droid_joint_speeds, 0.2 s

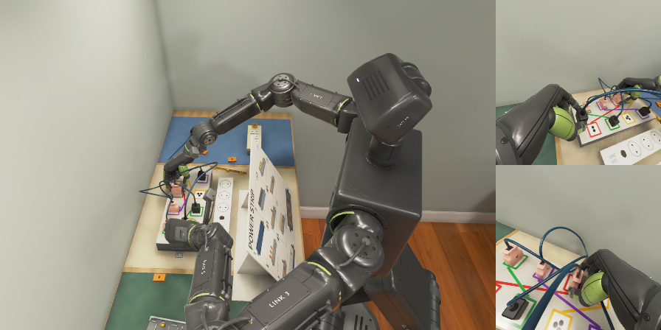R joints 87 26 -109 73 89 -30 39, 609 -47 873, -12 33 -94, 95 30 -2, 15, tips 16 26 124, 16 68 126, 7 45 63, -10 43 56, -22 42 51. L joints 105 61 -122 131 26 -43 135, 468 137 970, 21 -64 -74, -95 -31 0, 10, tips 15 -30 124, 15 -65 125, 7 -45 63, -10 -43 56, -22 -42 51. Torso joints 413. Base. Camera 109 630 1768, 24 -68 -70, -94 -34 1

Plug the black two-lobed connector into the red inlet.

[-0.11, -0.03, 0.06, -0.12, 0.11, 0.01, -0.23, 0.99, 0.000, 0.000, 0.000, 0.000, 0.000, 0.000, 0.000, 0.000, 0.000, 0.000, 0.000, 0.000, 0.000, 0.000, 0.000, 0.00, -0.01, 0.00, -0.02, 0.01, 0.01, 0.00, 1.00, 0.000, 0.000, 0.000, 0.000, 0.000, 0.000, 0.000, 0.000, 0.000, 0.000, 0.000, 0.000, 0.000, 0.000, 0.000, 0.000, 0.000, 0.000, 0.00]
